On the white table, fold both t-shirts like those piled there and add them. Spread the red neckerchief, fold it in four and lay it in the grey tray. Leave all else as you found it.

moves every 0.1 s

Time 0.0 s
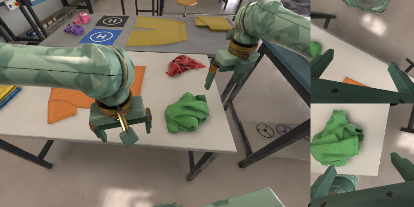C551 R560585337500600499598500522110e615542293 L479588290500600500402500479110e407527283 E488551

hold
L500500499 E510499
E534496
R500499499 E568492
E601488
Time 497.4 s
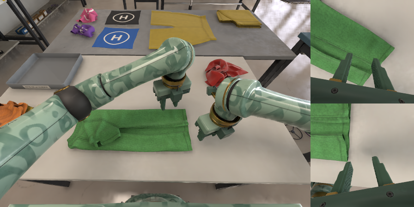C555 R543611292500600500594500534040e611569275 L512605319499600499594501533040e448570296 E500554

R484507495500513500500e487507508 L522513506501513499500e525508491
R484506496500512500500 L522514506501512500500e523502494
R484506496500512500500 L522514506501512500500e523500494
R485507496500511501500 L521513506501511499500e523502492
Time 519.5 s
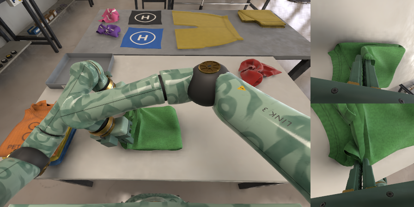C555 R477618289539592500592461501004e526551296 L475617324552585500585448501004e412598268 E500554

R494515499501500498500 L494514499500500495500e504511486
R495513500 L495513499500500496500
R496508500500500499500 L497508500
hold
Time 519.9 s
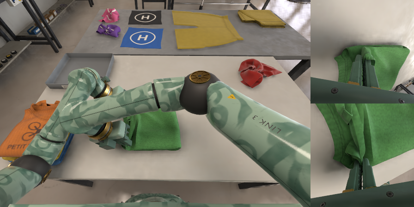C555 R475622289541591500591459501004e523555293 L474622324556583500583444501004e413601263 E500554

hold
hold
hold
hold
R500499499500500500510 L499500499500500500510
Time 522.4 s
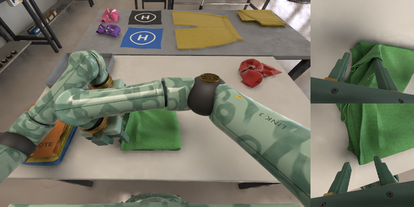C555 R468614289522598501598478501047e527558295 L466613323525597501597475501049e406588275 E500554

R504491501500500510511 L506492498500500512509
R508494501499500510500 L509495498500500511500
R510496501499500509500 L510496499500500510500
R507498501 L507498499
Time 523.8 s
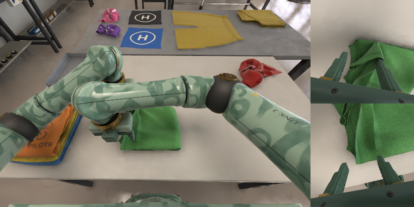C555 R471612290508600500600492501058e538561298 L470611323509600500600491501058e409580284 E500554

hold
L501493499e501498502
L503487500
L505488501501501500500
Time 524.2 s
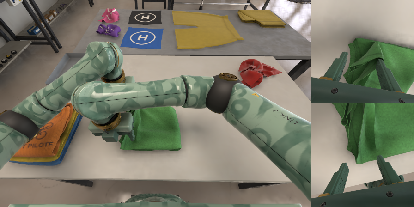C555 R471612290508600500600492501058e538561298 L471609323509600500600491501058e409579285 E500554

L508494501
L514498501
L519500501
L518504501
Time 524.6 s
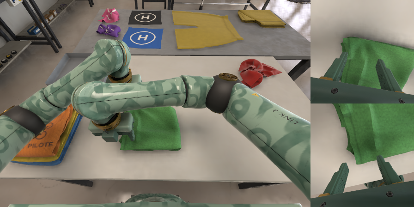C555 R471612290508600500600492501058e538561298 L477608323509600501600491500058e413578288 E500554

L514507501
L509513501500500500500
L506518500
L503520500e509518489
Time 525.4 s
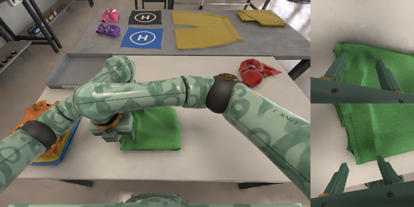C555 R471612290508600500600492501058e538561298 L478620324509600500600491500058e418587282 E500554

L484503500
L485501499
L485501499
L485500500
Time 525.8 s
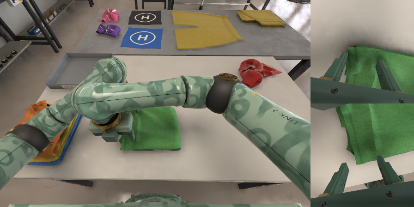C555 R471612290508600500600492501058e538561298 L471621324509600501600491500058e413588280 E500554

L486500500
L491500499
hold
L500499500
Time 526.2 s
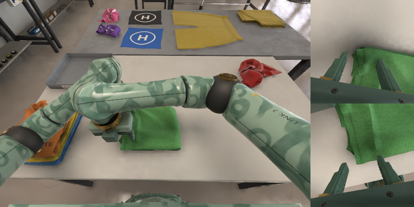C555 R471612290508600500600492501058e538561298 L467621324509600501600491500058e410588278 E500554

hold
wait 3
L499499500
Le502502499
hold
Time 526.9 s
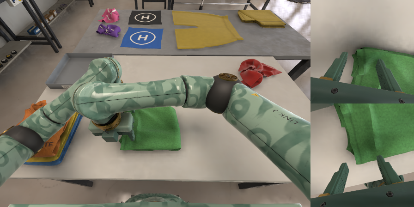C555 R471612290508600500600492501058e538561298 L467621324509600501600491500058e410588278 E500554

hold
hold
R499504499e499507498 L501500499
R497508499e498510496 L501501499
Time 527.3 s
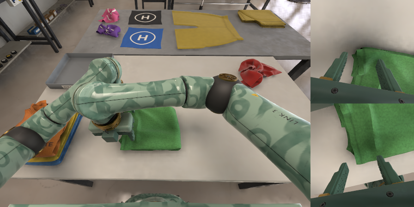C555 R471612290508600500600492501058e538562298 L467621324509600500600491501058e411588278 E500554

R497511499e497510495 L501502500
R497511499e498509495 L501502500
R497513499 L501502499
R498513499501500500500 L501502499
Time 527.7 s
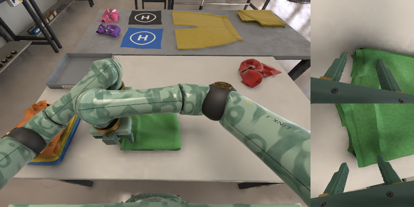C555 R470618290509600500600491501058e537566296 L468622324509600500600491500058e411589278 E500554

R499513499 L501502499
R500512500 L501502499
R500511500 L501502499
R500510500 L501502499
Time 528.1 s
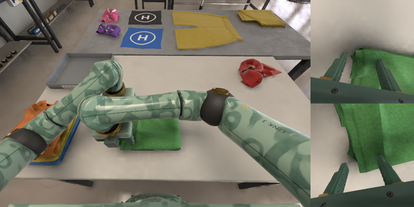C555 R470623290509600500600491501058e537570294 L468623324509600501600491501058e412589277 E500554

R500506500
hold
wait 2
R500500499 L500500500
R500502499 L500502500
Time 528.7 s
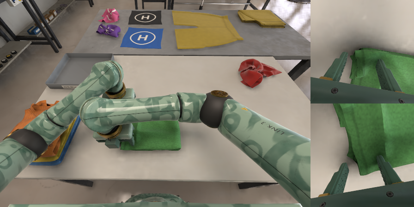C555 R470625290509600501600491501058e537571294 L468624324509600501600491500058e412590277 E500554

R500503499 L500503500
R500503500 L500503499
R500503500 L500503499
R501504500 L501503500
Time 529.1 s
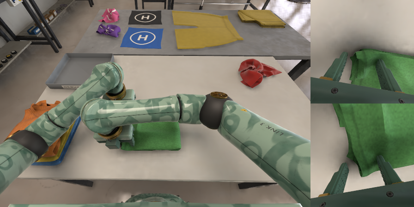C555 R470626290509600500600491501058e537572293 L468625324509600500600491500058e412591276 E500554

R501504500 L501503500
R501503500 L501502500
R500503499 L500502500
R500503499 L500503499
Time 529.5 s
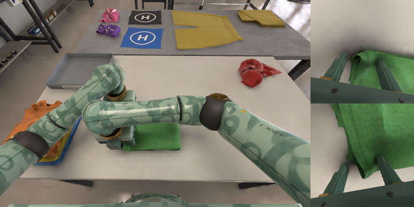C555 R470627290509600500600491501058e537573293 L468626324509600500600491500058e413591276 E500554

R500504500 L500503499
R501504500 L500503500
L500503500
hold
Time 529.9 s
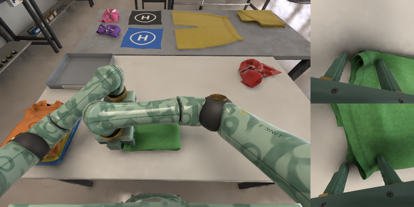C555 R470628290509600501600491501058e537573293 L468628324509600501600491500058e413592276 E500554

L500502500
L500503500499499501500
R500503500500500501492 L500503499499499501492
hold
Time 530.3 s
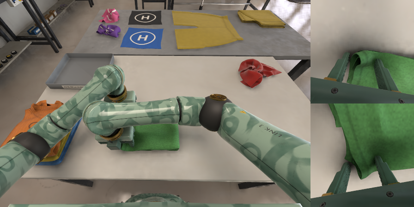C555 R470628290509600501600491501050e537573293 L469628324509600500600491501050e413592276 E500554

L499503500
hold
hold
hold
R500502500
hold
R500503500 L499504500
hold
L499503500
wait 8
L499504500
hold
L499503500500500501500
R500504500
hold
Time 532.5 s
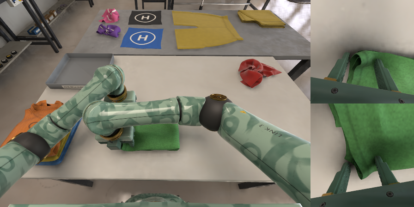C555 R470628290509600501600491501050e537573293 L469628324509600500600491501050e413592276 E500554

R500503500
L499504500
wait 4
L499503500
hold
hold
hold
L499504500
hold
hold
L499503500
hold
hold
L499504500
hold
hold
L499503500
hold
hold
L499504500
hold
hold
hold
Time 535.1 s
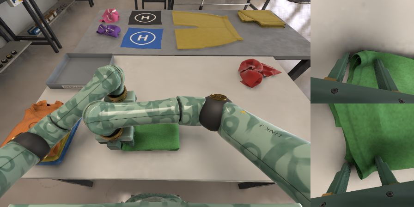C555 R470628290509600501600491501050e537573293 L469628324509600500600491501050e413592276 E500554

R500503500499500501490 L499503500500500501490
R500503500499500501490 L499503500500500501490
hold
L498504500
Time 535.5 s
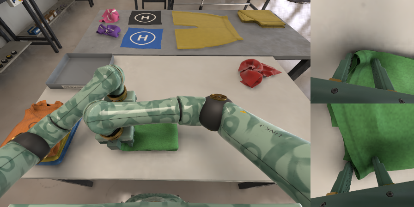C555 R470628290509600500600491501040e537573293 L469628324510600501600490501041e413592276 E500554

R499503499500500501492 L498504500499500501492
hold
hold
hold
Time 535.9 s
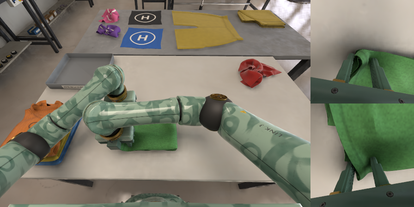C555 R470628290509600501600491501033e537573293 L469628324510600500600490501033e413592276 E500554

R499503500500500501490 L498504500500500502490
R499503500500500501490 L498503500500500502490
hold
hold
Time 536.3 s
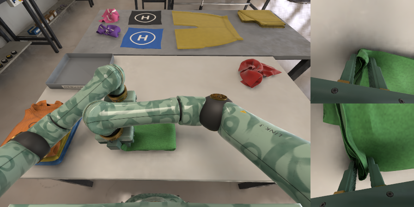C555 R470628290509600501600491501023e537573293 L469627324509600500600491501024e413592276 E500554

R500503499499500500492 L498504499500500501492
hold
hold
hold
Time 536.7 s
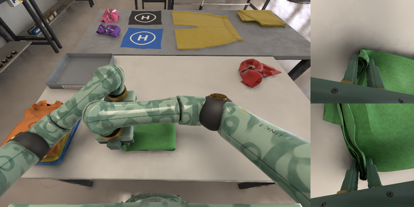C555 R470628290509600501600491501017e537573293 L469627324509600501600491501017e413592276 E500554

R500504500500500501492 L498504500499500501491
hold
R500503500
hold
R500504500500501500495 L499504499
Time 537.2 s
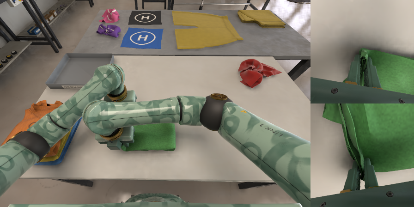C555 R470628290508600501600492501010e537573293 L469627324509600500600491501009e413591277 E500554

R500504500500501500495
L499504500
R500503500
hold
L498503499
hold
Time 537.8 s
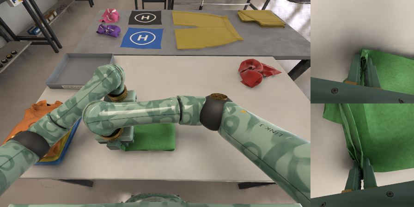C555 R470628290509600501600491500006e537572293 L469627324509600500600491501009e413591277 E500554

L499504500
hold
L499503500
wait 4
L499504500
hold
hold
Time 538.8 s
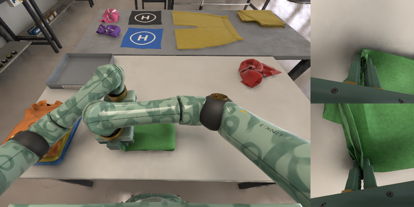C555 R470628290509600501600491500006e537573293 L469627324509600500600491501009e413591277 E500554

hold
R500504500
L499503499
R500503500
hold
L499504500
hold
L499503500
hold
hold
hold
hold
L499504500
hold
hold
L499503500
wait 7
L499504500
hold
hold
hold
L499503500
hold
hold
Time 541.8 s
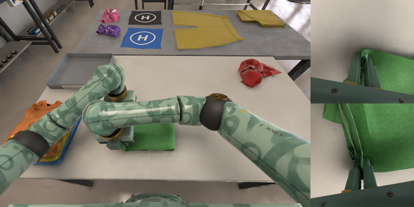C555 R470628290509600501600491500006e537572293 L469627324509600500600491501009e413591277 E500554

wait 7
R501499500 L500499499
R502494500499500501500 L501495499
R502490500 L502491500
R502487500 L503487500
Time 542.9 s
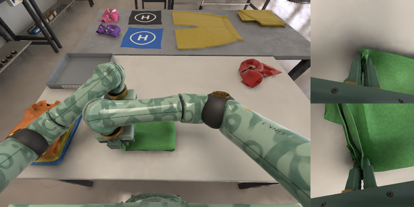C555 R470625290508600500600492500006e538571294 L469625323508600500600492501008e412589278 E500554

R502486500 L503485500501500501500
R502485500499499500500 L503485500
R503485500 L504485499
R503486500 L504485499
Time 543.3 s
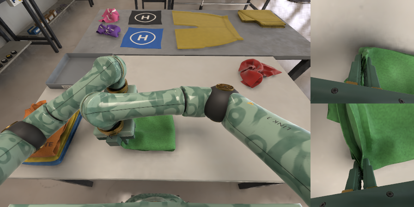C555 R471619290507600500600493501006e539567296 L471619324507600501600493501007e412585281 E500554

R502487499 L503487500
R501489499500500501500 L502489500500500501500
R501493499 L501493499
hold
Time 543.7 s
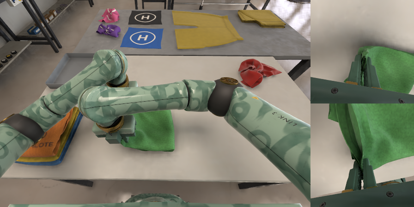C555 R472615290506600500600494501006e540563298 L471614324506600501600494501007e411582284 E500554

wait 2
R500500500
hold
R499500500
hold
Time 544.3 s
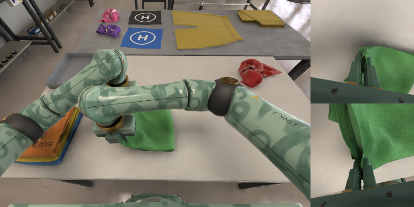C555 R472615290506600500600494501006e540563298 L471614323506600501600494501007e411582284 E500554

hold
hold
R503493499e501498501 L503493500500499500500
R506485498500499500500e504492504 L506486500
R507481499e505487506 L508482500500499500500
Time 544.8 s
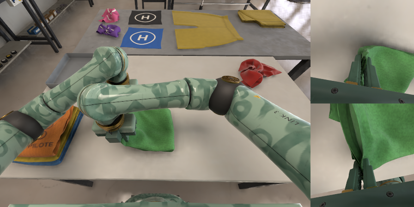C555 R473612290506600500600494502006e541562298 L473612324507600501600493502007e412579286 E500554

R508481499500499499500e504485506 L508481500499499500500
R508480499500498499500 L507480500499498499500
R508480499 L507480500
R509480500 L507479501500499500500e504486510
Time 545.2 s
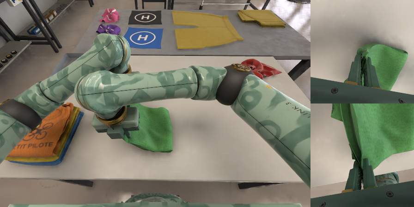C555 R476604290507600500600493504006e544555301 L476604324507600500600493504007e412573291 E500554

R510479501499499499500 L507478502500499500500
R510478501499497499500 L507478501500498500500
R510478502500497500500 L506477501500497500500
R511478502500495500500e510485504 L506475502499494500500
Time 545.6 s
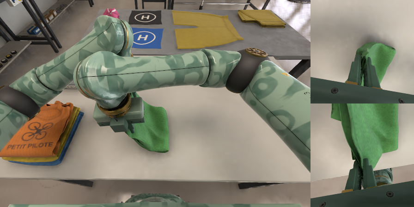C555 R480595291507600500600493507006e547547303 L478594324507600500600493507007e414565295 E500554

R513477503500492500500e511487503 L506474503499491500500
R514476505500491500500e512485503 L505473504500490500500
R514475505500491500500e513484502 L504471504500490500500
R514476506499490500500 L504471505500489501500
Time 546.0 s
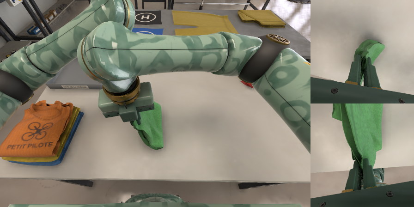C555 R486585293506600501598494519006e553541305 L480583326507600501598493520007e415554299 E500554

R515476507499490500500 L504472506500489501500
R516477507500490500500 L503475505500489500500
R515478508500490500500 L501477505500488500500
R514481508500489500500 L499480504500488501500
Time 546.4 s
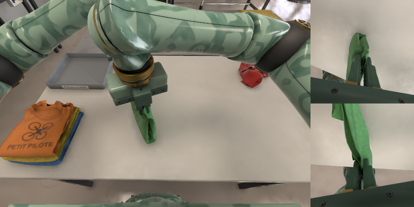C555 R492575296505600502594495533006e559535305 L481573329506600502593494536007e416543301 E500554

R514482508500488499500 L499483504500487501500
R514484509500487499500e514487499 L499485503500487500500
R513485510500487500500e515484498 L499485504500487500500
R513486511499487500500e515487498 L498485504500487500500
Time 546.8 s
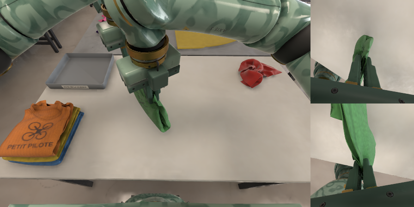C555 R498568300504600502587495549006e565530304 L481566331504600502584495553007e416535301 E500554

R513486512500486500500e513492498 L499486503499487500500
R512486513500486500500e512493498 L498488503499487500500
R512487514500486500500e511490497 L499489503500487501500
R511488514499486500500e512487496 L499490503500487501500
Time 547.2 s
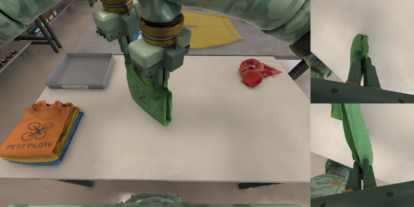C555 R503563306503600503575496566006e571526303 L480561332503600502573496569007e416528301 E500554

R510489515500486500500e512488496 L499490503500487500500
R509490514500487500500e509492497 L499491502500487500500
R509491514500487500500e506495498 L499492501500487500500
R508492514500487500500e506496498 L499493501500488501500
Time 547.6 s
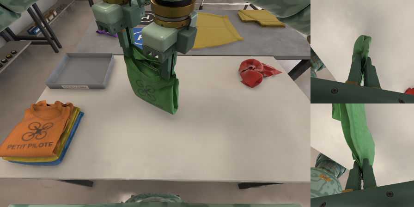C555 R507559312502600502561497579006e575522302 L480558333503600503558496581007e417524300 E500554

R508493513500487500500e506497498 L499494500500488501500
R507494513500487500500e505496498 L500494500500488500500
R506494513501487500500 L500494500500488500500
R505495513501488500500 L499495500500488500500
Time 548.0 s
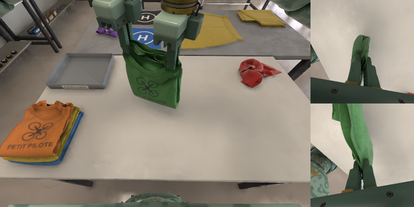C555 R510557317502600502547497588006e577521302 L480556334502600503545497589007e417520300 E500554

R504495512500488500500e501496499 L500495499500488500500
R504495512500488499500 L500495499500489500500
R504495512501488499500 L500496499500489500500
R503496512500488500500 L500496500500489500500
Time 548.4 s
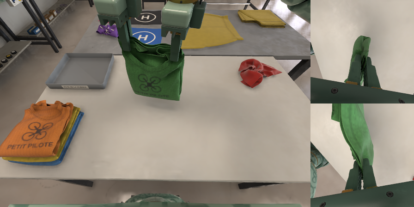C555 R512554324502600503529497596006e577521301 L480554334501600503528497596007e417517299 E500554

R503497512500489500500e499499500 L500496500500490500500
R503497511500490500500e499498500 L500497500500490500500e500498499
R502497511501490500500e500501500 L499497499500490500500
R502498511501490500500e498502501 L499498499500491500500
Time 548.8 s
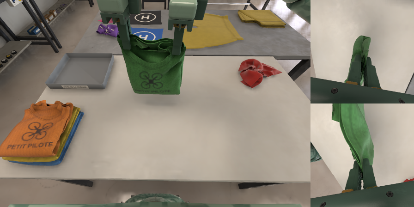C555 R513553328501600503516497599006e576521302 L480553334501600503515497599007e417515299 E500554

R501498511500490500500e496500501 L500498499500491500500
R501498510500491500500e496500501 L500499499500491500500
R501499509500492500500e496500501 L500499499500492500500
R501499505501495500500 L500499500500495500500
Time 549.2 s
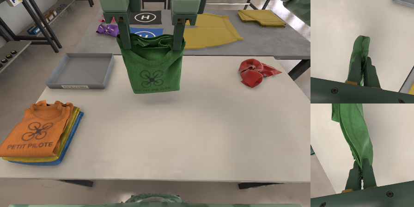C555 R513553333500600503501497600006e575521302 L480553334500600503500497600007e417513298 E500554

hold
L500499499
hold
hold
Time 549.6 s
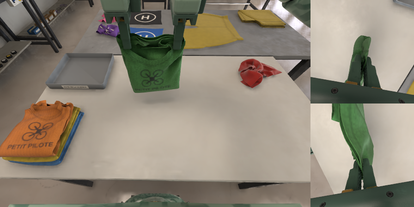C555 R513553334500600504500496600006e575521302 L480553334500600503499497600007e417513298 E500554

hold
R500499499500499500500
R500498499
hold
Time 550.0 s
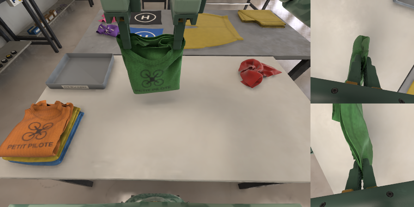C555 R513553334500600503499497600006e575521302 L480553334500600503499497600007e417513298 E500554

hold
hold
hold
hold
